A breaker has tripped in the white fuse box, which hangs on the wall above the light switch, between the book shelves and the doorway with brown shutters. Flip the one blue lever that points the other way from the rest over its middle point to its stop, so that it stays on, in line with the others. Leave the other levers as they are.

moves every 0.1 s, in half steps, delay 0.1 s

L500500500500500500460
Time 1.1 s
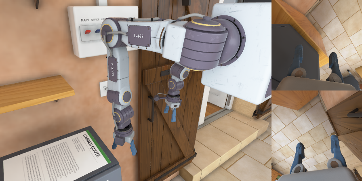C525 R544637456490600498470499595072e580530461 L488637394499600507593503464072e487521395

L499484513510498502460
L496462529526496505460
L492430551541494508460
L489404567549492509460
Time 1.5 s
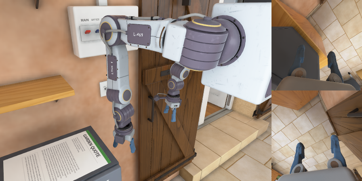C525 R545637456490600498470499595072e580530461 L488634396498599514594507466058e486520394

L488386578553492509460
L487376585553490509460
L490372584555488510464
L490368584555488510500e496424447
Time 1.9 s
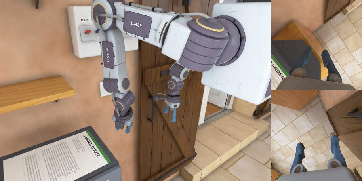C525 R544637456490600498470499595072e580530461 L486617408492592539594520473023e483508387

L491366582555486510500
L492364580552484511500
L493364578551480508500
L496362575549476507500
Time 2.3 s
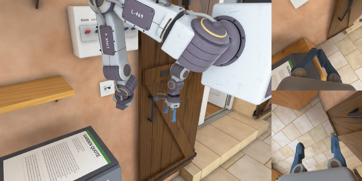C525 R544637456490600498470499595072e580530461 L485597420483577562594530488000e482496379

L497362573545472503500
L499360570539470501500
L501362569529472498500
L503362565520476496500
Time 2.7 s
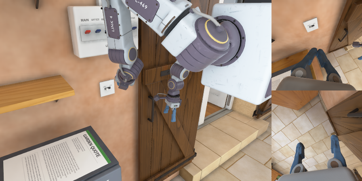C525 R544637456490600498470499595072e580530461 L485576431472561574594532509000e487485374

L505362560513478495500
L504360557509480495500e636404483
L504364553507480494500
L506372549506482496500
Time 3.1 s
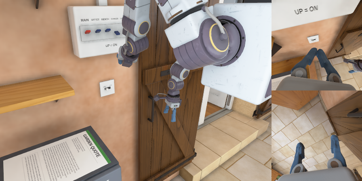C525 R544637456490600498470499595072e580530461 L486554441466556576594528521000e504469373

L507390538506484496500
L508412530504486495500e544476467
L504440520503490497500e517488473
Le499496482
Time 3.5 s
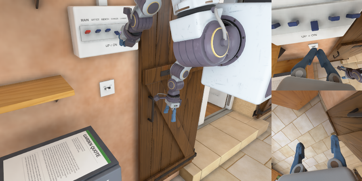C525 R544637456490600498470499595072e580530461 L487538447461555574592525530000e518461368

hold
hold
hold
L500500500
hold
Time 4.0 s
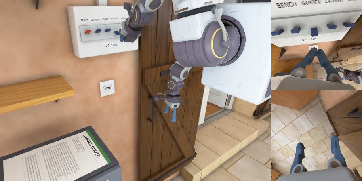C525 R544637456490600498470499595072e580530461 L487535448460554574592525532000e518461366

L494506513e487506509
L484514530e465518523
L473518545e446528532
L467516553e439532531
L470508546e450528523
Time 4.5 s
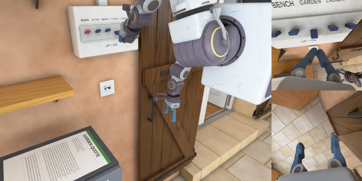C525 R544637456490600498470499595072e580530461 L485537451460555574592525531000e515463369

L478496534
L488484516
L496474505e491498485
L501470498e490496478
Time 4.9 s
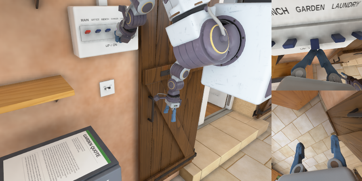C525 R544637456490600498470499595072e580530461 L481537457460555574592525531000e509466372

L501468498e488498474
L500472500
hold
hold
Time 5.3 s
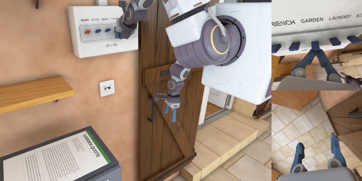C525 R545637456490600498470499595072e580530461 L481533456460555574592525532000e507465368

hold
hold
L510502483500502500500e490500484
L522508466500502500540e481502469
